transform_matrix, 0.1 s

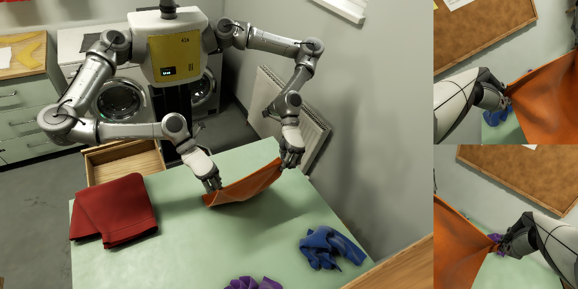R 702 -51 1083, 28 23 -93, 93 17 32, 0, tips 18 47 134, 27 57 137, 6 46 131, -11 51 131. L 702 219 1058, 28 -22 -93, -93 16 -32, 0, tips 19 -51 133, 27 -60 137, 5 -41 130, -11 -51 132. Base. Camera 1065 -230 1748, -59 29 -75, 39 92 5
right matrix: -0.231 0.931 0.284 0.702 0.959 0.169 0.226 -0.051 0.162 0.325 -0.932 1.083; gripper: 0.000; thumb: 0.018 0.047 0.134; index: 0.027 0.057 0.137; middle: 0.006 0.046 0.131; ring: -0.011 0.051 0.131
left matrix: -0.225 -0.932 0.283 0.702 -0.961 0.164 -0.224 0.219 0.162 -0.322 -0.933 1.058; gripper: 0.000; thumb: 0.019 -0.051 0.133; index: 0.027 -0.060 0.137; middle: 0.005 -0.041 0.130; ring: -0.011 -0.051 0.132
base: 0.000 0.000 0.000

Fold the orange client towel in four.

right matrix: -0.231 0.932 0.277 0.723 0.959 0.171 0.227 -0.051 0.164 0.318 -0.934 1.063; thumb: 0.024 0.086 0.110; index: 0.018 0.028 0.123; middle: 0.005 0.042 0.128
left matrix: -0.224 -0.935 0.274 0.722 -0.961 0.165 -0.224 0.220 0.164 -0.313 -0.935 1.039; thumb: 0.024 -0.088 0.110; index: 0.018 -0.029 0.122; middle: 0.005 -0.039 0.128; ring: -0.011 -0.052 0.132
